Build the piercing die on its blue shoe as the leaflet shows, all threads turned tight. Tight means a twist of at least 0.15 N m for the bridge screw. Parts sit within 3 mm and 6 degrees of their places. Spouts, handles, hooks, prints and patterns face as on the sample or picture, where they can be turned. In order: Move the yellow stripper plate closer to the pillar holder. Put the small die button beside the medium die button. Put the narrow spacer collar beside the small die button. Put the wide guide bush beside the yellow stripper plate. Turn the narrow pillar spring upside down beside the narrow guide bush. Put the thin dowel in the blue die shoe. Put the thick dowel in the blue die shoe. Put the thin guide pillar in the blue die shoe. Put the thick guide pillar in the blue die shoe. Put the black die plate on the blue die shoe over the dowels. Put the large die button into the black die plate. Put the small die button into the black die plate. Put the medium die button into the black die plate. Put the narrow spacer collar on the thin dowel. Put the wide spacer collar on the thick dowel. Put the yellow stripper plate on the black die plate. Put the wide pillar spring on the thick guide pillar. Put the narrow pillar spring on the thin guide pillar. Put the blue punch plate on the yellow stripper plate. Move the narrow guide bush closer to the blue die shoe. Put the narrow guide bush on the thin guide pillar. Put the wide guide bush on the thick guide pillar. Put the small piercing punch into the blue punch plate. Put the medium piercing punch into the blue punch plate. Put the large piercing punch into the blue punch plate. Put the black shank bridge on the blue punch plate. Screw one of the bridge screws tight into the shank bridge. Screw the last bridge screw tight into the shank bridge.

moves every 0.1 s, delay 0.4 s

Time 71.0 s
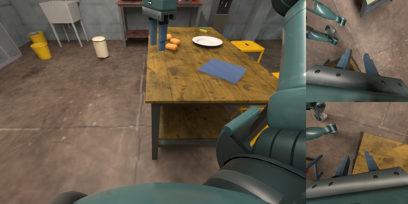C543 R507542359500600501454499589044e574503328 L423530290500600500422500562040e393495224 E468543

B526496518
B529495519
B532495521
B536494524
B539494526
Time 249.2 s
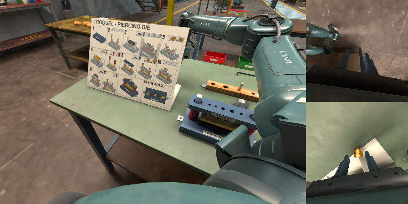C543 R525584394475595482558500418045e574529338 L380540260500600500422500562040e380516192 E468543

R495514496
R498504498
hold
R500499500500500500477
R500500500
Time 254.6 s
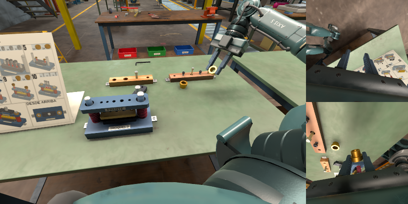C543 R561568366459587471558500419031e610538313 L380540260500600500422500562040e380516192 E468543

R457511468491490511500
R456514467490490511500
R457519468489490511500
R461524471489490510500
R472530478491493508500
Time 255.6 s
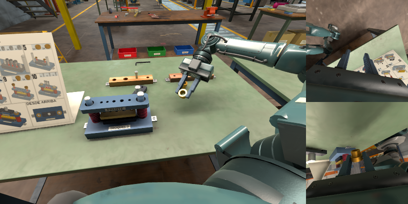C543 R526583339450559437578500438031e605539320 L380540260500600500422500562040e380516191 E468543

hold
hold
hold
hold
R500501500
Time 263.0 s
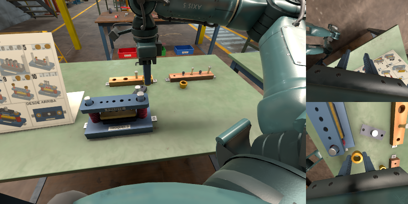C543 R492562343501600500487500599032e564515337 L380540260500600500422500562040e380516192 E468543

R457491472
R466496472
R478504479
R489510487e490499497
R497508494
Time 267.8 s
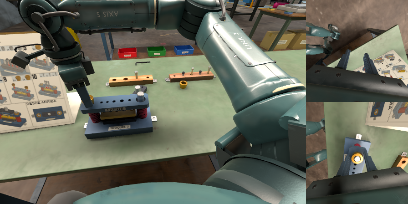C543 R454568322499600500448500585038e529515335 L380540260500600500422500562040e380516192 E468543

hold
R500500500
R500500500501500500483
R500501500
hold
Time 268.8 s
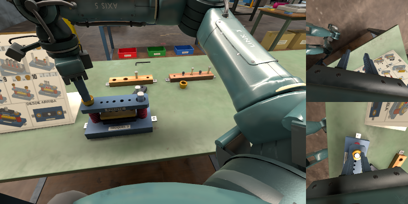C543 R455564322500600501448499585021e529513335 L380540260500600500422500562040e380516191 E468543

R501509500
R501512501
R501516501
R501519501
R501521501
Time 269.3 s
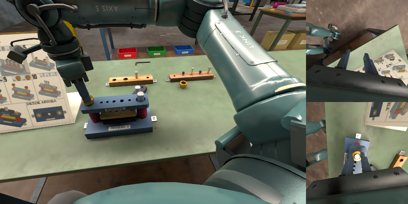C543 R454565322499600501448499585021e529514335 L380540260500600500422500562040e380516192 E468543

R501522501e499505501
R502522501
hold
hold
R502523502500500498500
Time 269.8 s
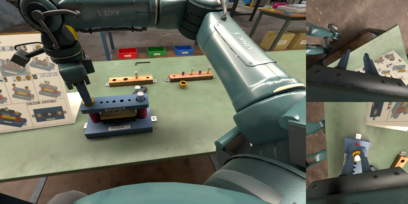C543 R454567322499600500448499585021e529515336 L379540260500600500422500562040e380516192 E468543

R502524502
R502525502
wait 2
R504502503
R509482507500501498529
R524477517500503500500
R540486526500505501500
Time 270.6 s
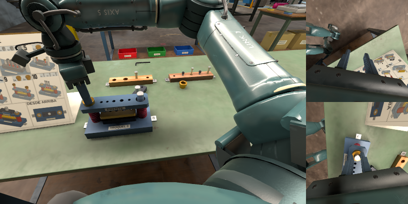C543 R454567323498600500448499585020e529514336 L379540260500600500422500562040e379516192 E468543

R548500533500506500500
R550506535500507500500
R551507534500507500500e550508502
R551508534500507499500e548508498
R550508534500507499500e544511496
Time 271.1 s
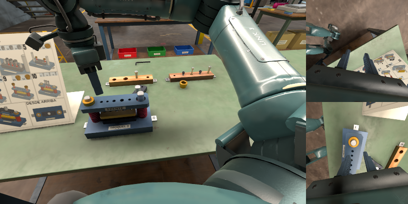C543 R467561331500600500453500588046e545514338 L380539260500600500422500562040e380516192 E468543

R549509534500507500500e542513494
R550510534500507500500
R550511534500507499500
R549513533500507499500
R549514533500507500500
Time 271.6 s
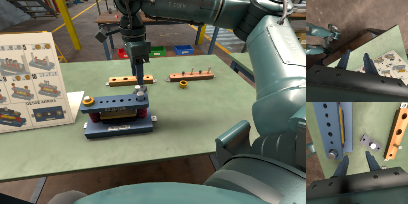C543 R495565350500600500465500594049e572520336 L380540260500600500422500562040e380516191 E468543

R549517533500508500500
R547520532501508499500
R539525527501506499500e515509492
R530528520500504500500e511508494
R518527512500503500500e506507497
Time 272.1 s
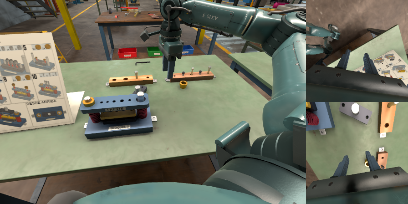C543 R523572369499600499478500598049e589529331 L380540260500600500422500562040e380516192 E468543

R507524505
R501513502
R500504500
hold
hold
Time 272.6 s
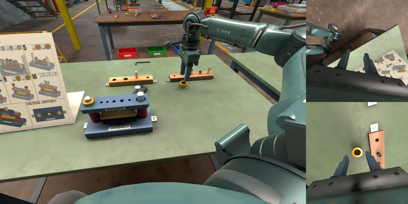C543 R539586380500600500487500599049e594533328 L380540260500600500422500562040e380516191 E468543

hold
hold
hold
R499500500
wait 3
R500505499
R500510498
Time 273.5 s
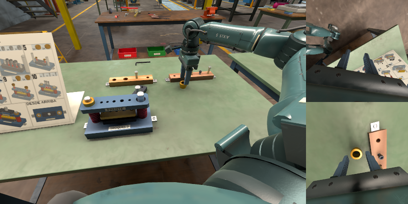C543 R539588380500600500487500599049e594533328 L380540260500600500422500562040e380516192 E468543

R500513499
R500512500500500500477
R500508500
hold
hold
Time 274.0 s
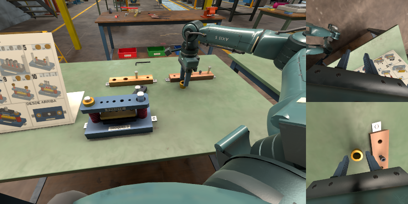C543 R539591380500600500487500599049e594534328 L380540260500600500422500562040e380516192 E468543

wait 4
R500501500
hold
hold
R500488499
R498474497
R491460491
R484454482
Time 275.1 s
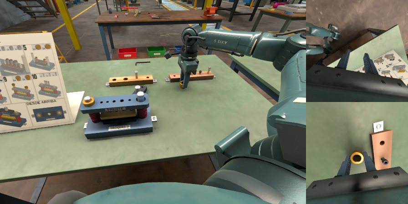C543 R539593380500600500487500599035e594535328 L380540260500600500422500562040e380516192 E468543

R475457472
R468465464e491484503
R464471460500500500500
R462475458
R462478456
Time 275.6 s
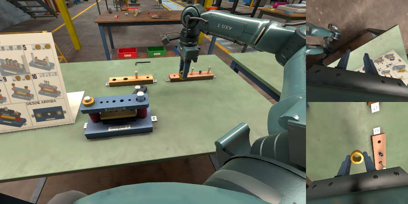C543 R532573372500600500487500599035e593530328 L380540260500600500422500562040e380516192 E468543

R461480456
R460482456e473479507
R461484456e470478506
R464488459e470481505
R469493465e472485504
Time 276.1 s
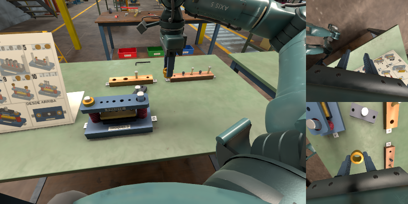C543 R512560349500600500487500599035e584521332 L380540260500600500422500562040e380516192 E468543

R478502477500500501500e480492503
R487510487
R495509495
R499503499
hold
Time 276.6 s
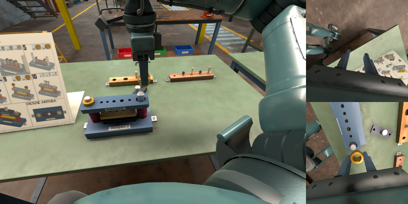C543 R495555329500600500487500599035e569512335 L380540260500600500422500562040e380516192 E468543

hold
R500504501
R500509501
R500508501
R500505500
R500505500
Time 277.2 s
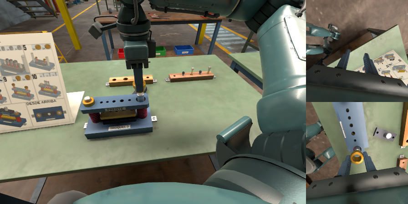C543 R493558327500600500487500599035e568513335 L380540260500600500422500562040e380516191 E468543

R500505500
hold
hold
hold
R499504500
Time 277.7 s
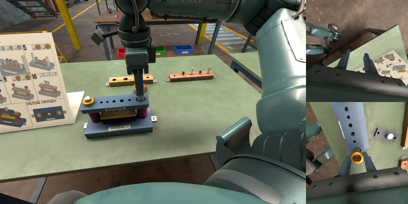C543 R493562327500600500487500599035e568515336 L380540260500600500422500562040e380516192 E468543

R499507500
R499508500
R499507500
R499505500
R499504499500499500500
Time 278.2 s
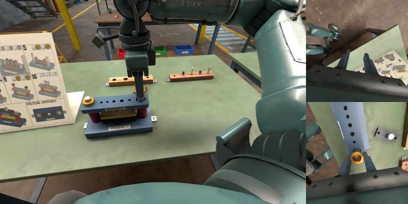C543 R493564327500600500487500599035e568515336 L380540260500600500422500562040e380516191 E468543

R499505499500492500500
R499505499500485500500
R500505500500482500500
R500507500500481500500
R500509500500481500500e501504501
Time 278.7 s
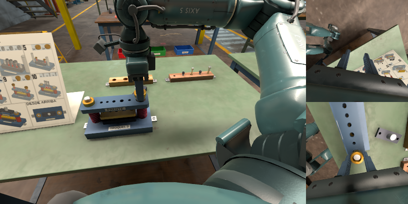C543 R493567327500600500482500598035e568517336 L380540260500600500422500562040e380516191 E468543

R500509500499483500500e500504501
R500508500499489499500e500503501
hold
hold
R500507500500499500500
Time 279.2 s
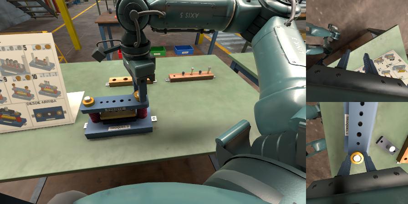C543 R493568328499600500452499587035e568519337 L380540260500600500422500562040e380516192 E468543

hold
R500507500500500499510
R500504500500500499507
R499499500
R499495499
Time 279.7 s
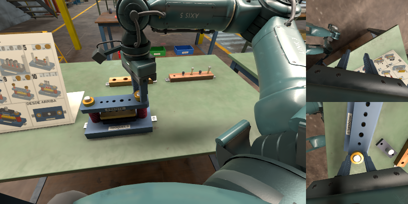C543 R493568328499600500448499585035e568518337 L379540260500600500422500562040e380516192 E468543

R500497499
hold
hold
hold
hold
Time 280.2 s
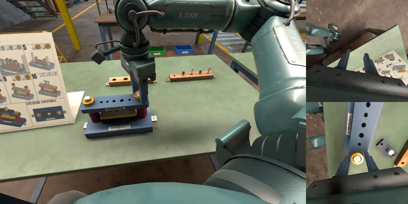C543 R493568327500600500448500585042e568518337 L380540260500600500422500562040e380516192 E468543

R500494500
R500489500
R500490501
R500494501
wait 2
R500500500500500500483
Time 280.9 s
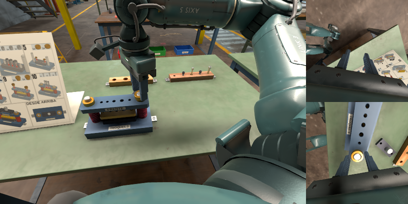C543 R493564327500600501448500586042e568517337 L380540260500600500422500562040e380516192 E468543

hold
R500501500
hold
hold
R500502500
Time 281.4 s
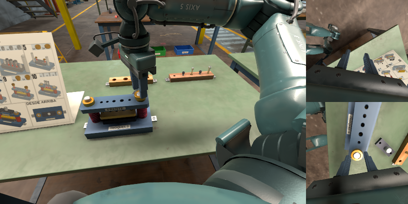C543 R493564327500600500448500585030e568517336 L380540260500600500422500562040e380516192 E468543

R500504500
R501506500
R501508500
R501511500
R502514500
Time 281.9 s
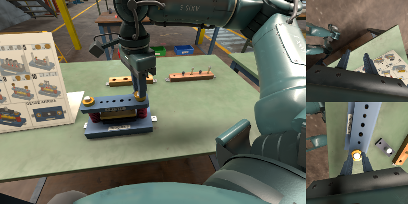C543 R493565327500600501448500585025e568517337 L380540260500600500422500562040e380516192 E468543

R502517500
R501518500
R502519500
R502519500
hold
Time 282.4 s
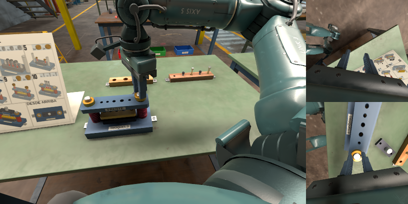C543 R493566328499600501448499585025e569518337 L380540260500600500422500562040e380516192 E468543

R502518501
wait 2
R504498503
R507481508499500499503e505492496
R518476523e518495493
R531486537501501500500e529504492
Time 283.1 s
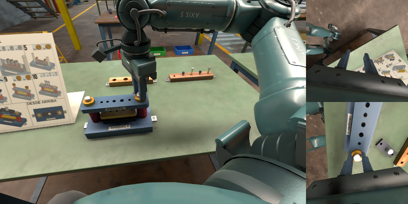C543 R493567328499600501448499586025e568519338 L380540260500600500422500562040e380516192 E468543

R538498546
R540502548500501500500
R540504547500502500500
R540505547
R540506547500501500500
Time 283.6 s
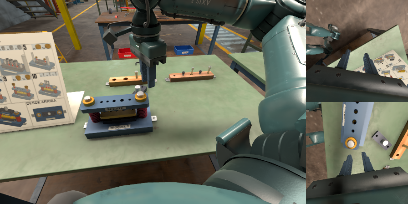C543 R503560340500600500449500586028e579520334 L380540260500600500422500562040e380516192 E468543

R539507547500502500500e511506495
R539508548e506502497
R539508548501501499500
R539510547501502499500
R538513546
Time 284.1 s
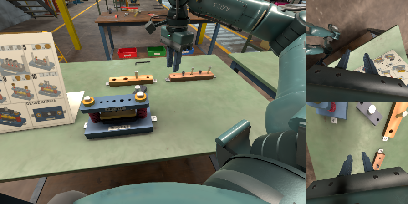C543 R525563366499600499451500587028e590527330 L380540260500600500422500562040e380516192 E468543

R533517541501501500500
R526521533
R516522522
R507521511
R502513504
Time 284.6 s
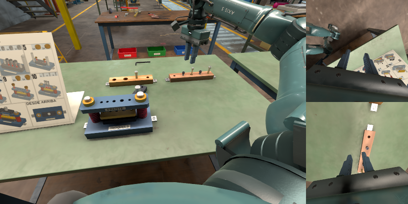C543 R548570393500600500454500589028e589529331 L380540260500600500422500562040e380516192 E468543

R500504501500501500500
hold
hold
hold
hold
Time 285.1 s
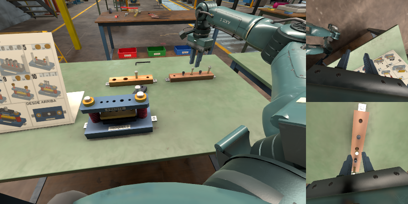C543 R553578399500600500454500589028e587531332 L380540260500600500422500562040e380516192 E468543

R499499500
hold
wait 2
R499505500
R498510499
R499513499
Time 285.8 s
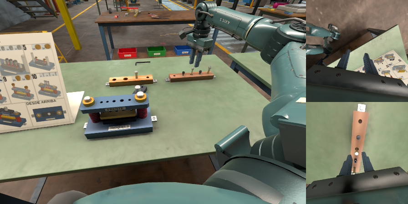C543 R553578399500600500455500589028e587531333 L380540260500600500422500562040e380516192 E468543

R500512499500500500472
R500508500
R500503500
hold
hold
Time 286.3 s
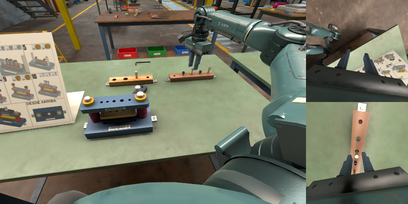C543 R552582399500600500455500589024e587533332 L380540260500600500422500562040e380516192 E468543

hold
hold
R500497500
R500495500
R500496500
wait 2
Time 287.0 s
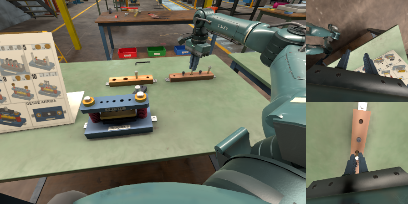C543 R552583399500600500455500589010e587533332 L380540260500600500422500562040e380516192 E468543

R500500500
hold
R500493500
R500481500
R493470495
R483463486500501500500e498485499
R472465476500503500500e501485496
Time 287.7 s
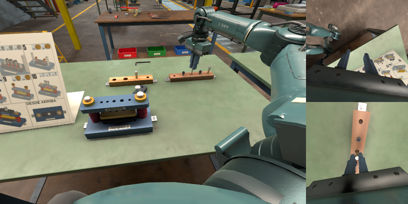C543 R552581399500600500455500589010e587532332 L380540260500600500422500562040e380516191 E468543

R463473467500504500500
R458481463500505500500
R456486462500505500500
R455488461500505500500
R455490460499505500500
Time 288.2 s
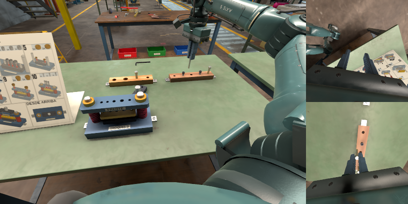C543 R541564389500600500458500591010e587526332 L380540260500600500422500562040e380516192 E468543

R454491460499505501500e483488505
R454492461500505501500e480486505
R454492461500506500500e476487506
R454492460500506500500e472487506
R454493460500505501500e469486505
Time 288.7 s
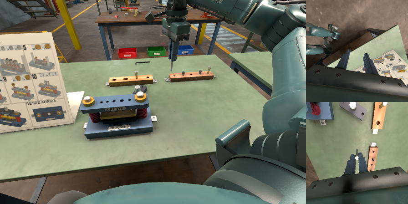C543 R517557367500600500467500594010e581522333 L380540260500600500422500562040e380516192 E468543

R455494461500505501500e467485503
R455495461500506500500
R454495460500506500500
R457497463499505501500
R462500467499505501500
